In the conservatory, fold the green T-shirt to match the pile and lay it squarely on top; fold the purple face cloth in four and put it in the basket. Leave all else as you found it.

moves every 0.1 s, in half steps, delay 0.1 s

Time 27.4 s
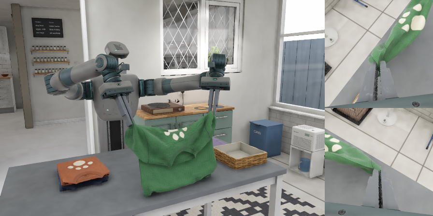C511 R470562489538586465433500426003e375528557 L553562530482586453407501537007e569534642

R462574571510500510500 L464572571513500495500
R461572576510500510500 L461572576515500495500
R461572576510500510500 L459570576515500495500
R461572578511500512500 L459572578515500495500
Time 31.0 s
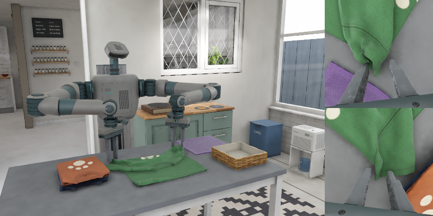C511 R436623557500600500447500415035e352552555 L520623598500600500407500538045e579552659

R496496501e498488500 L502494502e500494498
R498478500e498478500 L500478502e502486502
R498458500 L500458502
R498438500 L500438502
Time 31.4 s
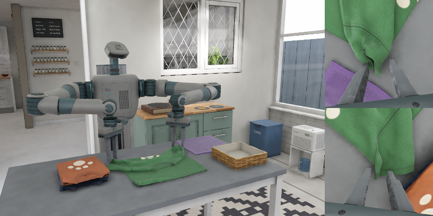C511 R436622557500600500447500415035e351551555 L521622598500600500407500538045e579551660

R498432502500502500510 L500432502
R498440502500508500500 L500440502
R498454500500516500500 L498454500
R502468498500528500500 L498470498500502500500
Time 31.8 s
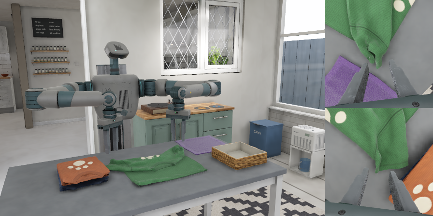C511 R436611557500600499445500416045e351545555 L521611598500600500407500538045e579547660

R503476495500538500500 L499480496
R507482492500546500500 L500484490
R510484490500550500500 L499486488500502500500
R513486485500550500500 L499488484
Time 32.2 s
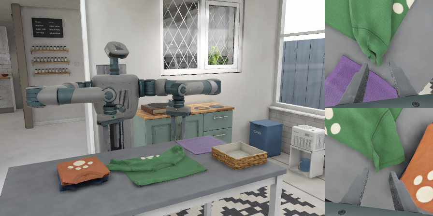C511 R437607556500600500428500430045e352542555 L521607597500600500408500539045e579545660

R515486483500550500500 L498490482500504500500
R518488480500550500500 L499490478
R520488477500550498500 L499490476
R521490475500550498500 L500492473500502500500
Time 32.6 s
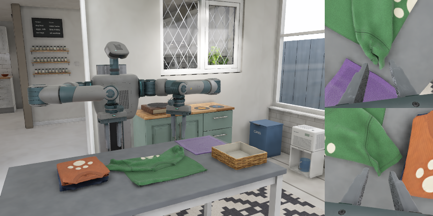C511 R440605553500600500411500454045e355541555 L522605594500600500408500540045e578544658

R521492475500550498500 L500492473
R524492477500550500500e531484500 L500494471498504500500
R524494477500550500500e529484500 L500494471
R524494477500550500500 L500496471
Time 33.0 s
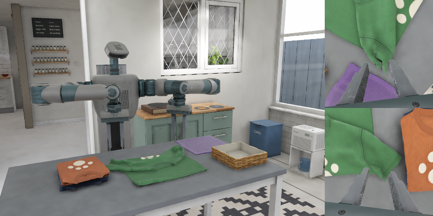C511 R444603549500600500402500481045e358539555 L522604589500600500409499541045e576543655

R524496477500550500500 L500496471500502498500
R524496477500550500500 L498496472500502498500
R522496477498550500500 L498498472
R523498481498550498500 L498498474500502500500e490492480
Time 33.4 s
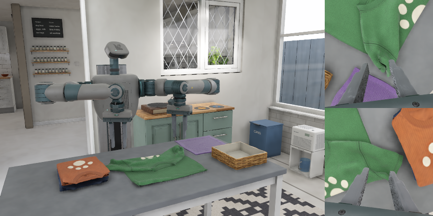C511 R448602545500600501400500510045e363538555 L522603584500600500410500543045e575543651

R521500483498550498500 L499500476500504500500e490488482
R521502483500548498500 L497500478e490492482
R519502486500548500500 L497502478e490494482
R519502486500548500500 L497502478498502500500
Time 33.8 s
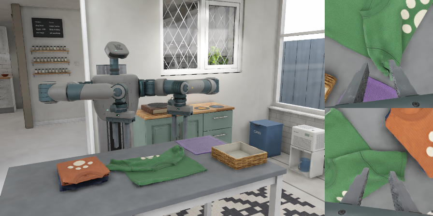C511 R452602542500600500407500537045e367537555 L522603580500600500410500544045e573542648

R519504486500548500500 L497502478
R522506487500548500500 L497504478500504500500
R522506487498548500500 L497504476
R522508487498548500500 L497506476500504498500
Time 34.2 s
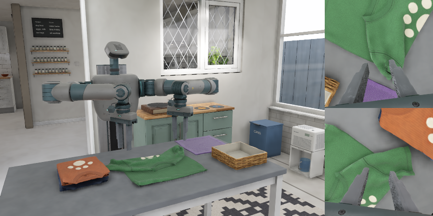C511 R456602539500600501421499561045e371537555 L522604576499600500411499546045e572542646

R522508489498548498500 L497506476
R522508489500550498500 L497506478
R522510489500550498500 L495508477500504500500
R522512489500548500500 L495508477
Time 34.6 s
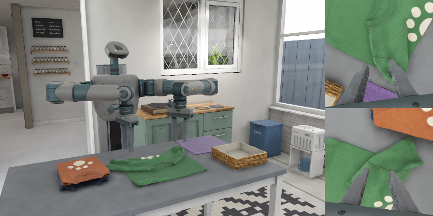C511 R460604537500600500441500581045e376537555 L522604572500600500412500547045e570543643

R523512491500548500500 L495510477500504500500
R523512491500548500500 L497510476
R523514493498548500500 L495512478
R521514491498546500500 L495512478500502500500
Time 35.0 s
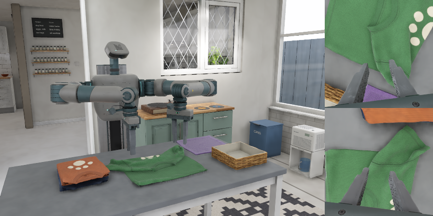C511 R464605535500600501466499594045e381538556 L521606568500600500413500549045e568543639

R519514492498542498500 L496512480
R517512494500534498500 L496510482
R512510497500526498500 L497508486498502498500
R506506499
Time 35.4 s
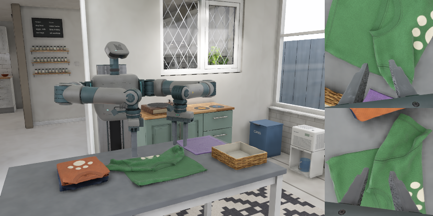C511 R467608534500600500489500599045e385539556 L521608564500600501413499549045e566545637

hold
hold
hold
R500524500502500500489 L498522502500498502489
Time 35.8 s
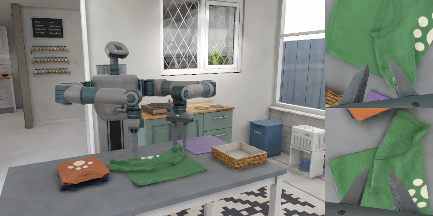C511 R468608533500600500493500600045e386540557 L521608564500600500413500550045e566545636

R503544497 L501542504503494503500
R505562495504498501500 L501560504503492503500
R507566492 L503566503503490503500
R505568493504498501500 L501566504501490504500
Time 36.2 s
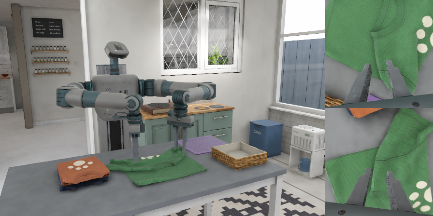C511 R469615533500600502493498600034e387543557 L522615564498600501412498547034e566548636

R503564493502498500500 L501564506501490504500e500524500
R501546496502498500500e515520501 L499546504e500512500
Le497508497
hold
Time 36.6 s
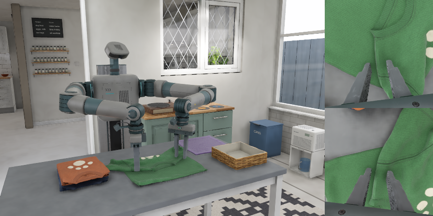C511 R470624532499600504492496600034e389549557 L522624564496600502410496543034e567553637

R498502502 L498502502
hold
hold
hold
L498502500
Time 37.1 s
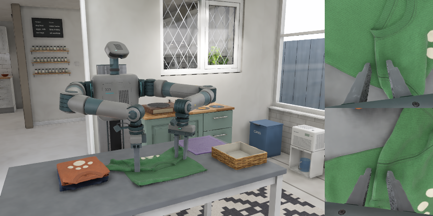C511 R470625532499600503491496600034e390549557 L522625565496600501410496543034e567553637

L498504500
L498506500
hold
L497506503
L497506503
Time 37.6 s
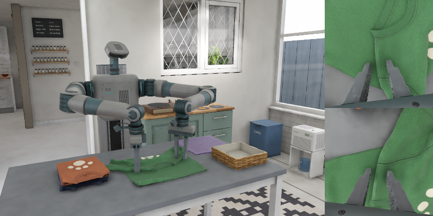C511 R470625532499600503491496600034e390549557 L522625564496600501410496543034e567554637

L498506502
L498506500
L498506500
L498506500
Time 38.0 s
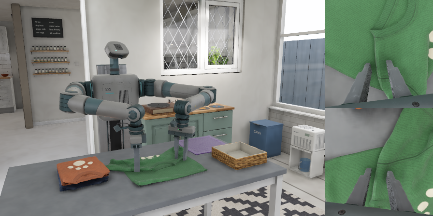C511 R470625532499600503491496600034e390549557 L522626565496600501410496543034e567554637

L498506502
L498506502
hold
L498506500
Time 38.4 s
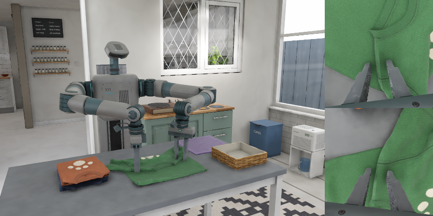C511 R470625532499600503491497600034e390549557 L522627565496600501410496543034e567555637

L498506500
hold
L498500500
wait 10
R498504500
hold
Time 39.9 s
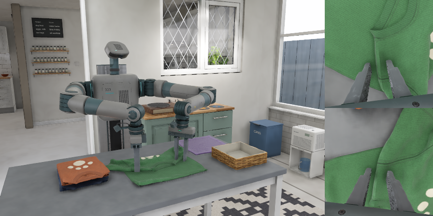C511 R470625532499600503491497600034e390549557 L522627564496600501410496543034e567555637

R498506502
R498506502
R497508503
hold
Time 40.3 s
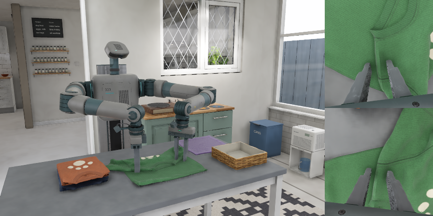C511 R470625532499600503491496600034e390549557 L522627564496600501410496543034e567555637

R496506501
R498506500
R498508500
hold
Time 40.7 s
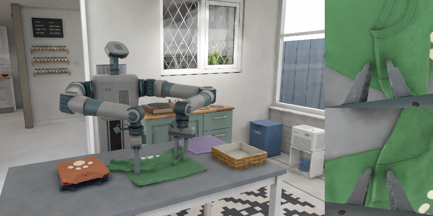C511 R470626532499600503491496600034e390550557 L522627564496600501410496543034e567555637

R498506500
R498506502
R498506502
R498506502
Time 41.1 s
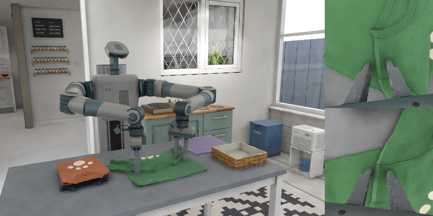C511 R470627532499600503491496600034e390550557 L522627564496600501410496543034e567555637

R498508500
hold
R498500502
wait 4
R498502500
hold
hold
hold
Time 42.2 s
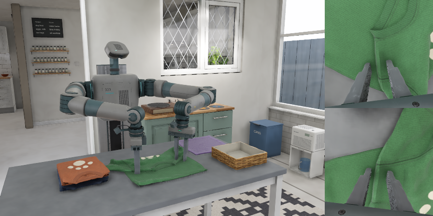C511 R470627532499600504491496600034e390551557 L522627564496600501410496543034e567555637

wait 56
R497502503500500500494 L497500503500500500493
R497502505500500500490 L495500503500500500490
R497502507 L493500504
R497502507500500500496 L493502504500500500495
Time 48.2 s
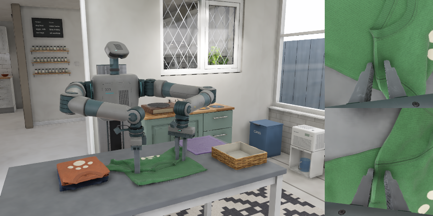C511 R470627532499600504491496600024e390551557 L522627565496600501410496543024e567555637

R498502509 L491502504
R496502509500500500495 L491502504500500500496
R498502509
R498502509500500500496 L493500504500500500496
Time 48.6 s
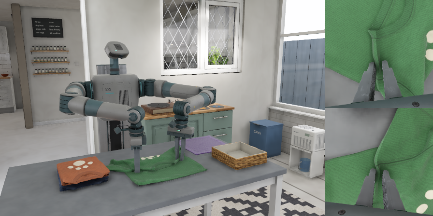C511 R470627533499600504491496600016e390550557 L521627565496600501410496543016e567555637

R498502509 L493500504
R498502509500500500496 L493502504500500498497
R495502507 L491502504
R495502507500500498495 L491502504500500500495
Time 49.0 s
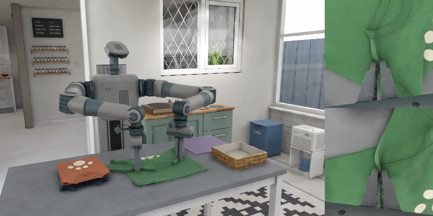C511 R470627534499600504491496600007e389550557 L520627565496600501410496543008e567555637

R495502507 L491500504500500500500
R498502509 L493502504
R497502507500500500500 L495502503
hold
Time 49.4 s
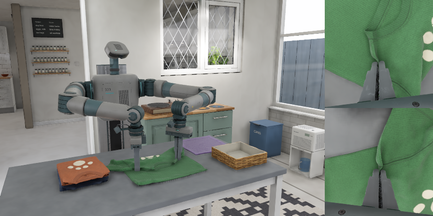C511 R469627535500600504491496600003e388550557 L519627566496600501410496543003e566555637

hold
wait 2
R498490502498498500500 L497488503500504498500
R497474503496496501500 L497472505499506496500
R497452505494492499500 L497450507497512495500
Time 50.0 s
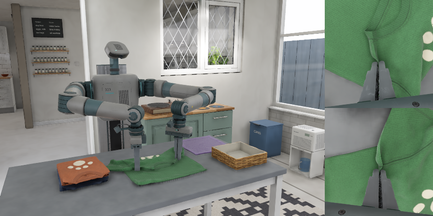C511 R469626535499600503491497600003e388550557 L519626566497600501410496544003e566555637

R495434507494490499500 L498434509497516495500
R494416511496488499500 L498418511497520495500
R493408516498488498500 L497408513499524496500
R491402516500486500500 L497402513500524498500e498446498
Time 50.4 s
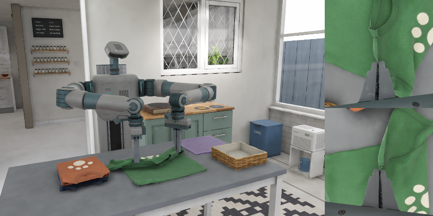C511 R469615537500600500485500599003e387544556 L518615567500600500414500552003e567550637

R490402519500486500500 L495400513502526500500e498440502
R490400519500486500500 L497400513500526500500
R490400521500486500500 L497400515502526500500
R488400521500484500500 L497400515500526500500
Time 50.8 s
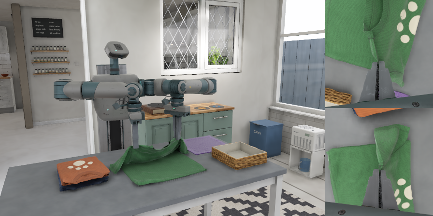C511 R468599539500600500477500597003e384535557 L518599569500600500423500564003e567541638

R488400521500484500500 L497400515500526500500
R487402523500484500500 L499402515500526500500
R485404524500486500500 L499402515500526500500e490446500
R485408524500486500500 L499408515502526500500e489432506
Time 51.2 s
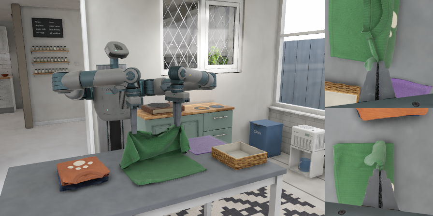C511 R466582543500600500469501595003e383526558 L518582571500600500433500574003e567534639

R485416524500488502500 L501416512500524500500e487428507
R488432521500490502500 L500432510500518498500e487440505
R491448516500492500500 L500448508500514498500e489452504
R494470509 L499470506e490468500
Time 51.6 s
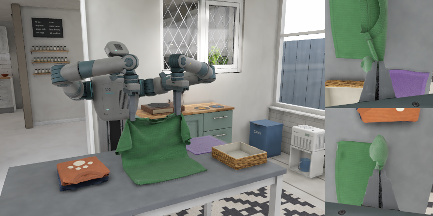C511 R464569546500600500463500593003e382518560 L519569573500600500443500582003e566523641

hold
hold
hold
hold
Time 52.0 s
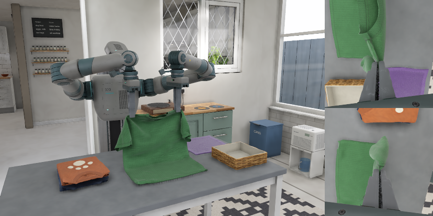C511 R464566547500600500461500592003e381516561 L519566574500600500445500584003e565520642

hold
hold
hold
hold
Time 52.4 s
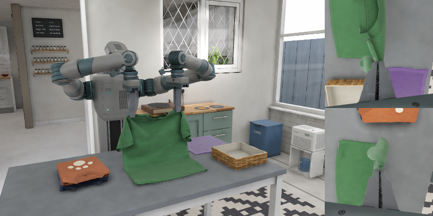C511 R464566547500600500461500592003e381516561 L519566574500600500445500584003e565520642

hold
hold
hold
hold
